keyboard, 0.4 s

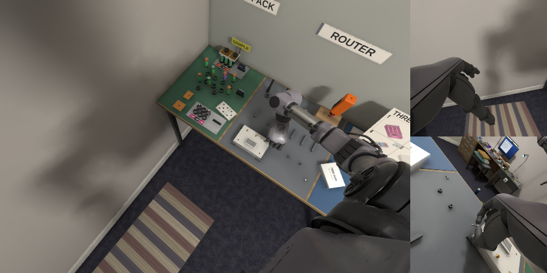R 322 860 302, -2 100 -4, -19 -4 -98, 0, tips 15 35 108, 22 54 109, 5 43 71, -11 40 63, -27 38 57. L -243 692 -223, 1 96 30, 92 11 -37, 96, tips 15 12 123, 26 -105 124, 5 -106 125, -16 -106 122, -40 -102 103. Base. Camera 909, 0 93 36, 100 0 0

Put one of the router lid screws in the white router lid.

R> a22 r4 w6 i2 e15 l1
